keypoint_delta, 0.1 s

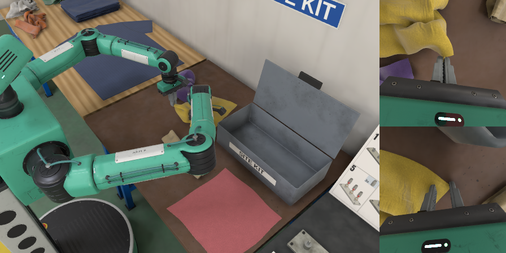R 25 998 945, 0 100 0, -13 0 -99, 27. L -91 936 1065, 5 100 -7, -79 0 -61, 2. Base. Camera 1012, -1 71 70, 100 2 0

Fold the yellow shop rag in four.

R501504499499500496500500505 L500500500497500497504500502 B500500500
